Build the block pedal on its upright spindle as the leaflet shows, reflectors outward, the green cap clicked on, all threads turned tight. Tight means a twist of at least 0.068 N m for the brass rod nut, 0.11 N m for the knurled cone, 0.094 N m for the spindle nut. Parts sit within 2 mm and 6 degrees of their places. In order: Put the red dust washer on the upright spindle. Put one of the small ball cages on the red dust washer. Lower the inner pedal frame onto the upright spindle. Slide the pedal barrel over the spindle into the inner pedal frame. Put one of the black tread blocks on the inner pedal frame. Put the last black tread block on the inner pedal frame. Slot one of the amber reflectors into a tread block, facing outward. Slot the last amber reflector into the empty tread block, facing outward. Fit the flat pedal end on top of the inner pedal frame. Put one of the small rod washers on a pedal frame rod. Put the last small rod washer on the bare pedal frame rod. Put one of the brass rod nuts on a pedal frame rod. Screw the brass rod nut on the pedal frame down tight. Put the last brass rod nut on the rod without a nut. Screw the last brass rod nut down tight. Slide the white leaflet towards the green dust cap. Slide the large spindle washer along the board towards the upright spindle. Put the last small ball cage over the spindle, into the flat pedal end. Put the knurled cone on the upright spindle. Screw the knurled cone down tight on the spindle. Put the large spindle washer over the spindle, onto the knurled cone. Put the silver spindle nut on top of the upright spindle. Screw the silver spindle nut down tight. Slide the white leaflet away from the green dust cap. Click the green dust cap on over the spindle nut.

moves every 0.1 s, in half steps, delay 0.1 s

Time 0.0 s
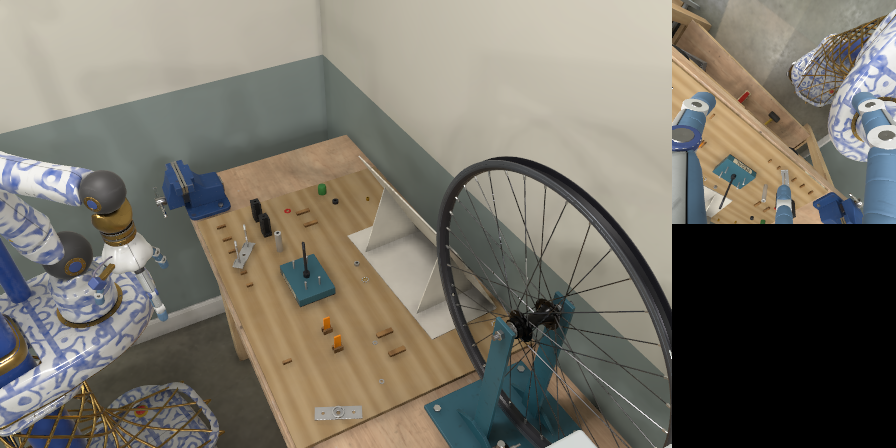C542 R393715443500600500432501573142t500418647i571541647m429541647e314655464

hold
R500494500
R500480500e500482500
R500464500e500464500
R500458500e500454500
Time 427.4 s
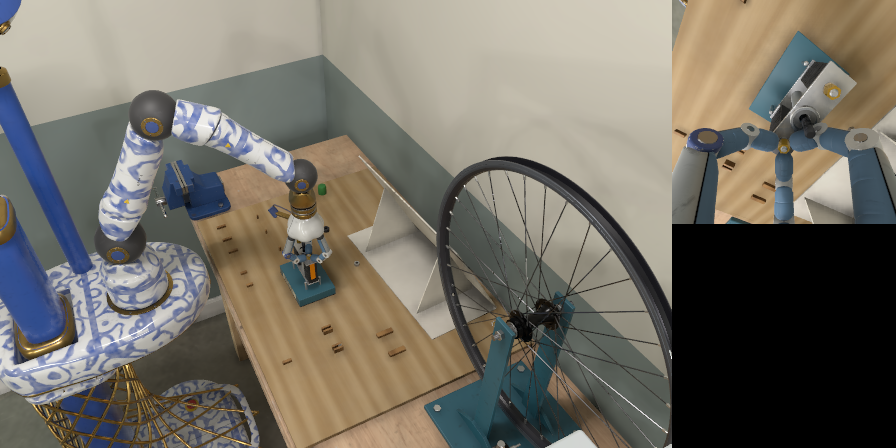C542 R470756505500600500586500552014t500485632i513507632m487508632e403648496

R500500500500504500500t500505501i497498501m504498501
R500500500500506500500
R500500500500508500500i496498501m504497500
R500500500500514500500t500500499i496498500m501499499
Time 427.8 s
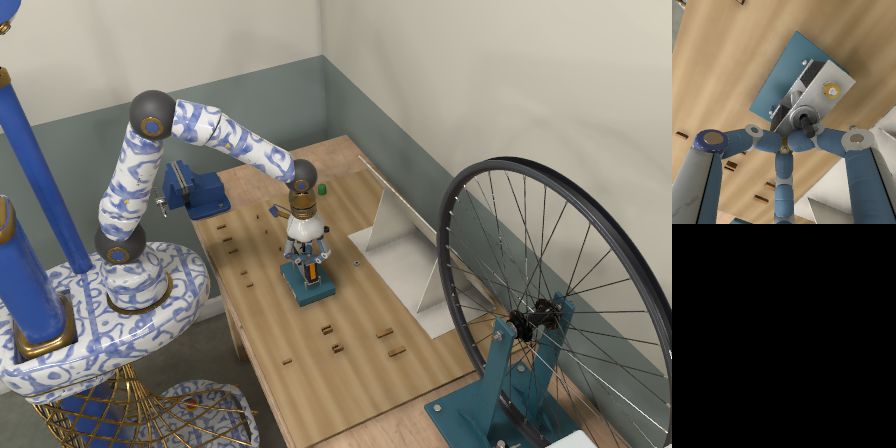C542 R470756505500600500588500548008t500489633i511506633m490506634e403648496

R500500500500546500500t500502498i498499498m503498497
R500500500500582500500t500504497i496498496m505497496
R500500500500600500500t500506497i494497495m507495495
R500500500500602500500t500506497i493497495m507495495
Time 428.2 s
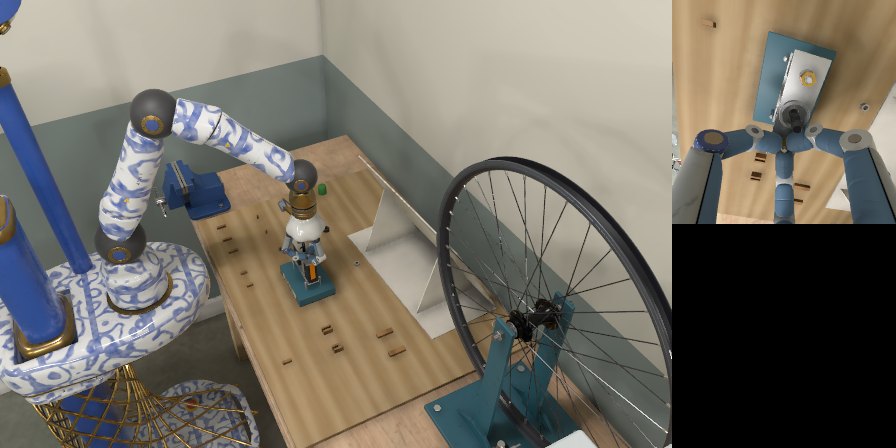C542 R470756505500600500600500510006t500490632i510505632m490506633e403648497

R500500500500604500500
R500498500498596499500
R500498500498562499500
hold
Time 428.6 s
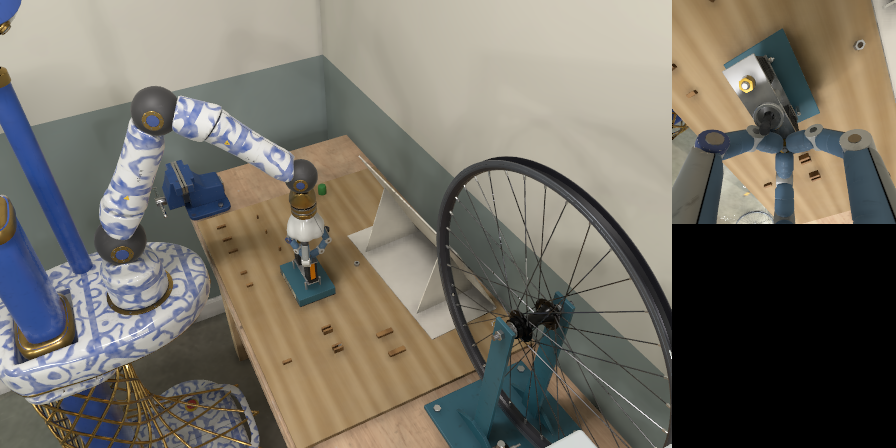C542 R470756505500600500581500441005t500490632i510505632m491506632e402648501

Rt500504497i494497496m505496496
Rt500503498i495498497m504497497
Rt500502498i496498498m503497498
R501500498500498500500t500501499i499499499m501499499
R501500498500488500500t500499500i501500500m500500499
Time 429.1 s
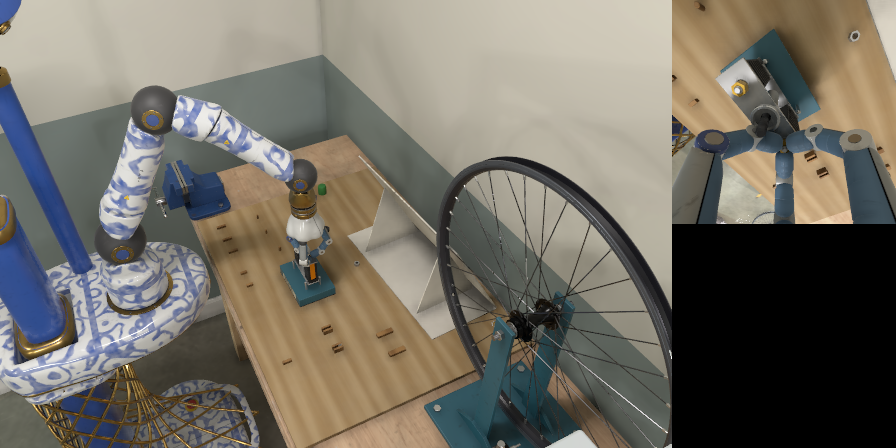C542 R470756505500600500580500440006t500490633i510505632m491506633e402648501

R500500500502452501500i501501500m499501500
R498500499502416501500t500498500i501501500m498501500
R498500499500398500500t500498500i502501500m498501500
R500500500500394500500t500497500i503501500m498502500
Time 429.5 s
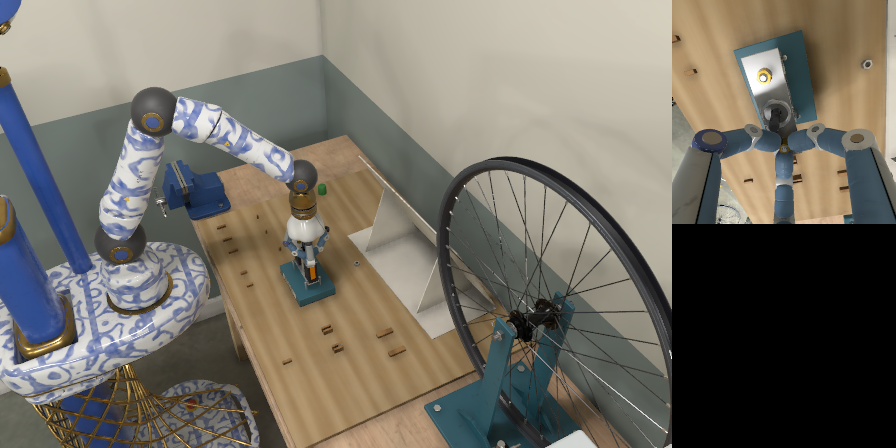C542 R470756505500600500597500478010t500487633i512507633m489507633e403648499

R500500500500394500500i503501499
R500500500502402501500i501501500m499501500
R500498500500438500500m499500500
R500498500500476500500
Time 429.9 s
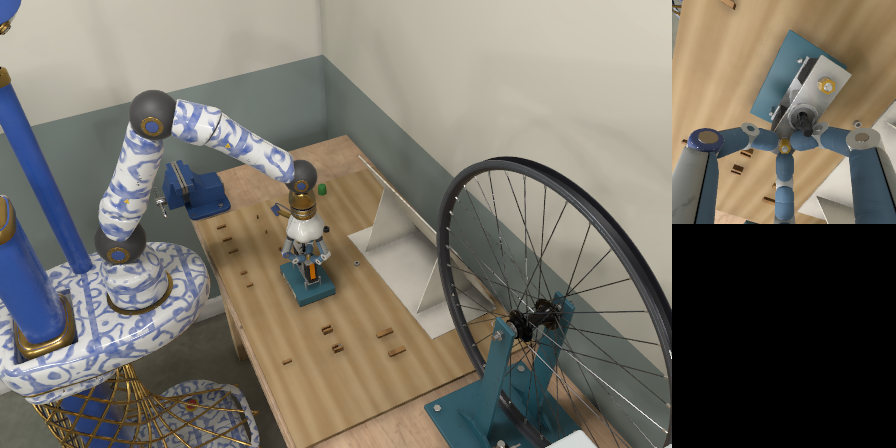C542 R470756505500600500588500547015t500485633i514508632m487508633e403648496

hold
R500500500
Ri500499501
hold
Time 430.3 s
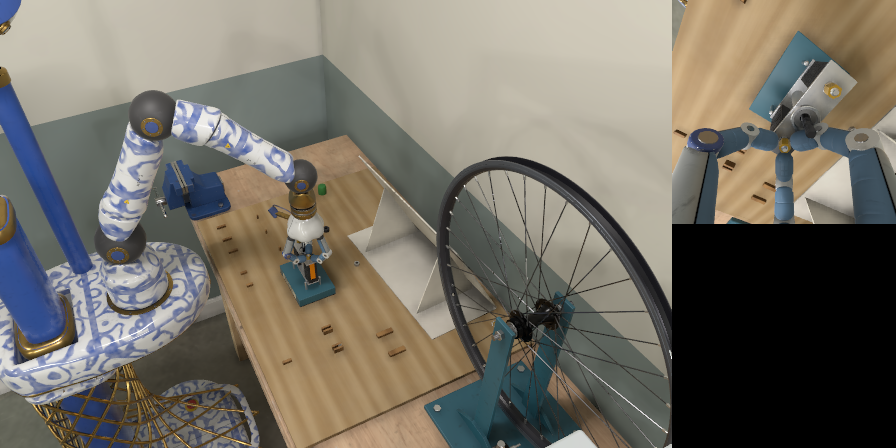C542 R470756505500600500586500551015t500485633i513508632m487508633e403648496

Rt500504500i497498501m503498500
R500500500500504500500t500505500i496497500m504497500
R500502500500506500500t500505500i496497500m504497500
R500502500500508500500t500505500i495497500m505497500
R500500500500520500500t500501499i498499499m502499499
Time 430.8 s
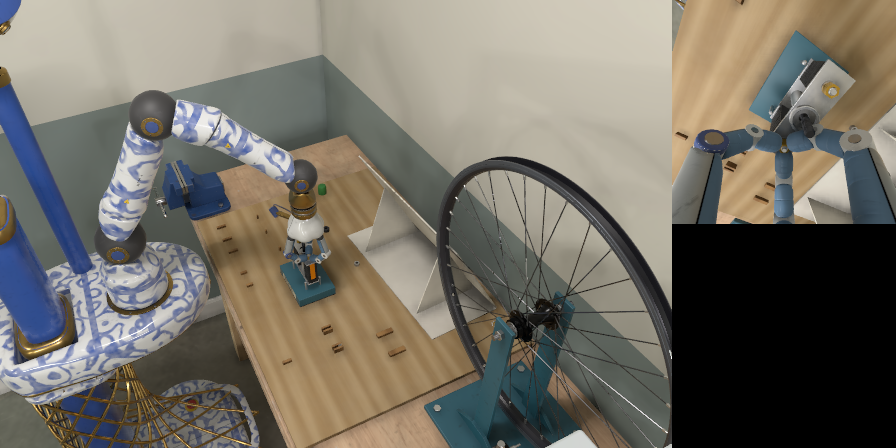C542 R470756505500600500588500548007t500489634i510506633m490506634e403648496

R500500500499554502500t500503497i496497496m504497496
R500502500499586502500t500505495i493496493m507496493
R500500500498600499500i492496494
R500498500498602499500m506496495
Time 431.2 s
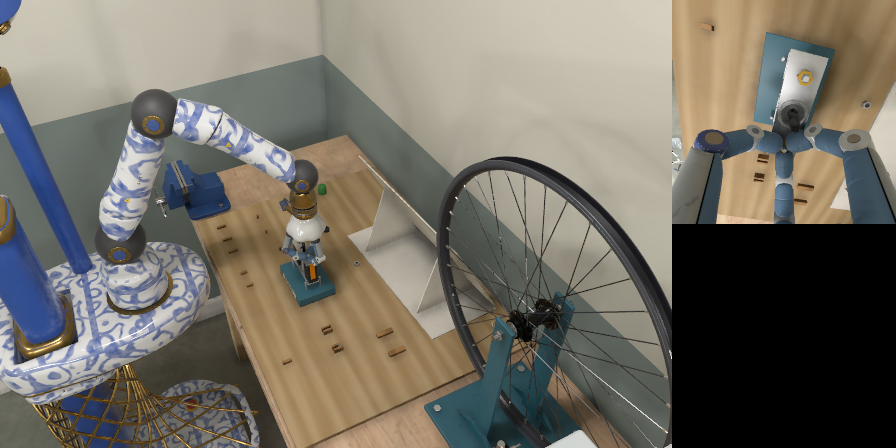C542 R470756505499600500600501506005t500490632i510505632m491506632e403648498

R500498500500604500500
R500500500500592500500i493497495
R500498500498554499500
hold
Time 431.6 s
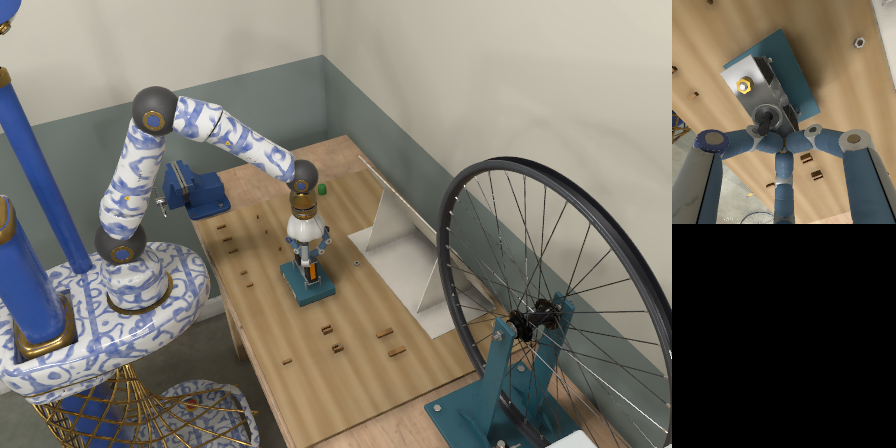C542 R470756505499600500581501442005t500490632i510505632m491506632e403648501

R501498498501502498500
hold
hold
R500500500500496500500t500503498i495498497m504497497
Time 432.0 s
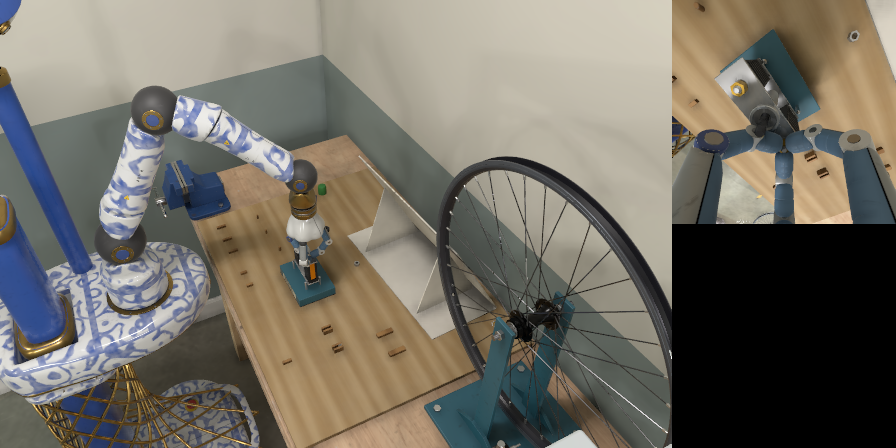C542 R470756505500600500580500440005t500490632i510505632m491506632e402648501

R500500500500488500500t500501499i499499499m501499499
R500498500500454500500t500499500i501500500m499500500
R500498500500416500500t500498500i501501500m499501500
R500500500499396502500t500498500i502501500m499501500
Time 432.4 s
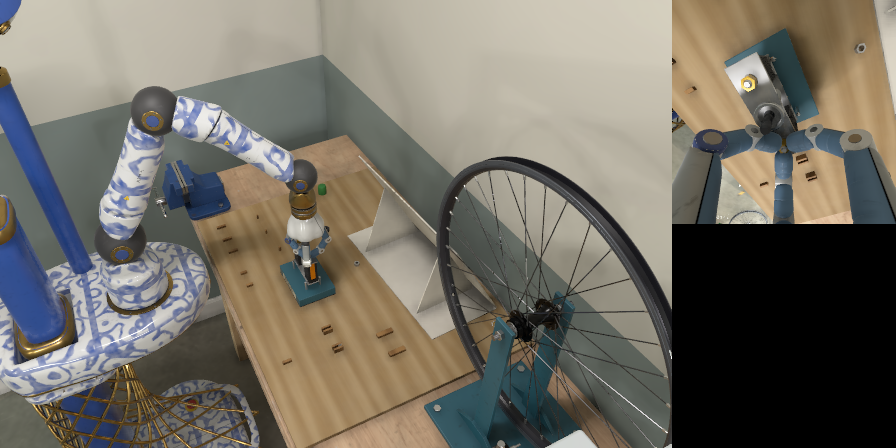C542 R470756505500600500591500459008t500488633i511506633m489506632e403648500

R500500500501394503500t500498500i502501500m498502500
R500500500502394501500t500498499i502501499m498502499
R500500500502402501500
R500500500500438500500t500499500i501501500m499500500
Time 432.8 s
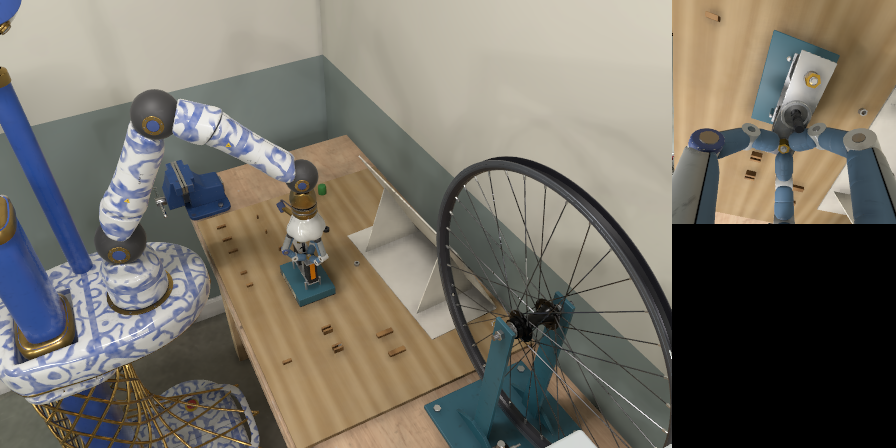C542 R470756505500600500594500534013t500486632i513507632m487508632e403648497

R500500500500476500500
Rm500500501
hold
Rt500503500i499499501m502499500
R500500500500504500500t500505500i497498501m504498500
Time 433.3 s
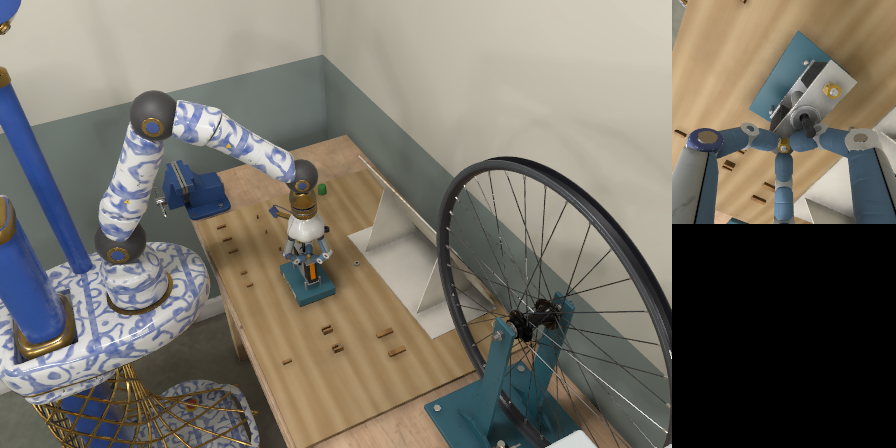C542 R470756505500600500586500551014t500485632i513508632m487508633e403648496

R500500500500506500500m504497500
R500500500500506500500t500505500i496497500m504498500
R500500500500510500500t500500499i499499500m501500500
R500500500500530500500t500505496i493495494m507496494
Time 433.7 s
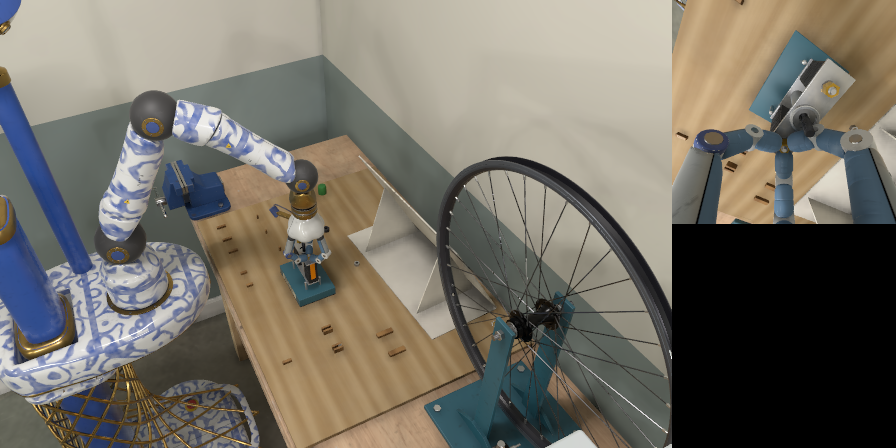C542 R470756505500600500588500548007t500489633i510506633m490506633e403648496

R499500502500548500500t500510492i486492488m514491488
R499500502498558499500t500513491i483491485m516490485
R500498500498562499500t500513490i482490484m517490485
R500498500500574500500
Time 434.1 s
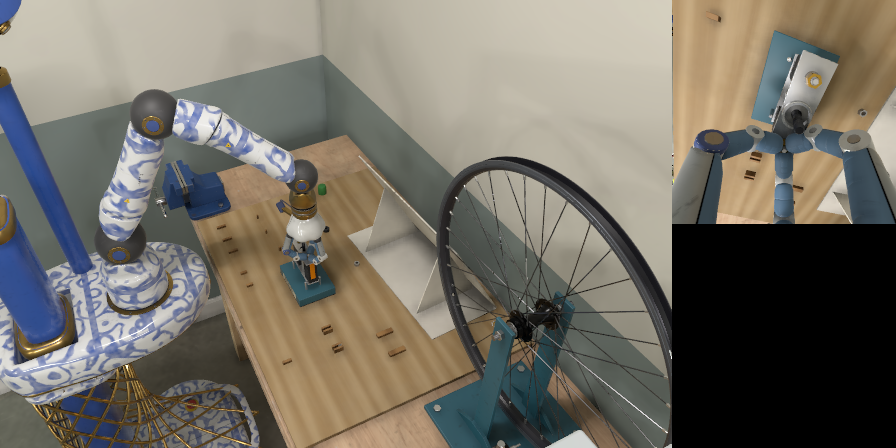C542 R470756505500600500598500521005t500490632i509505632m491505632e403648497

R501498498500586500500
R500498500500594500500
R500498500500590500500
R498498499500556500500
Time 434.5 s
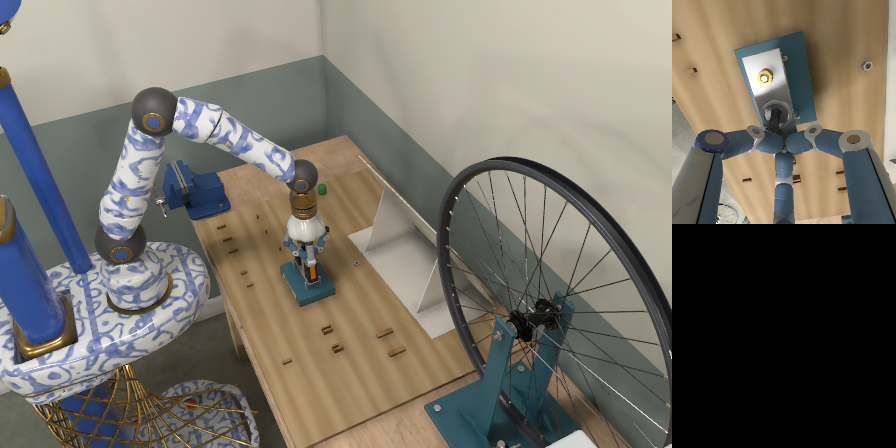C542 R470756505500600500592500462005t500490632i509506632m491505632e403648500

R499498497500520500500
R500498500t500511492i485491487m515491487
Rt500509493i488493490m512493490
R500498500500500500500
